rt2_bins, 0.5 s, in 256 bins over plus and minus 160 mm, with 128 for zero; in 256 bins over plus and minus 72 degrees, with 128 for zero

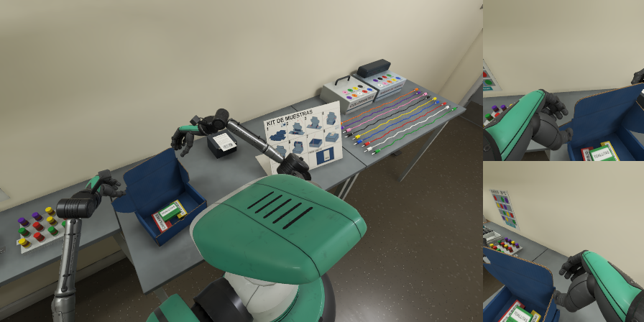R 601 -144 1050, 1 57 -82, 100 4 4, 32, tips 15 23 124, 21 70 125, 4 70 125, -12 71 121, -28 73 109. L 585 109 1047, 5 -57 -82, -100 -1 -6, 26, tips 15 -27 124, 21 -67 125, 3 -67 125, -13 -67 121, -28 -69 109. Base. Camera -56 194 1752, 47 -50 -73, -70 -71 3

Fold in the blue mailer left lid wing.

0 125 208 121 91 126 126 194 128 132 128 128 125 128 128 124 128 128 125 128 128 124 128 99 184 69 99 132 101 185 128 128 128 128 128 128 128 128 128 128 128 128 128 128 128 128 128 128
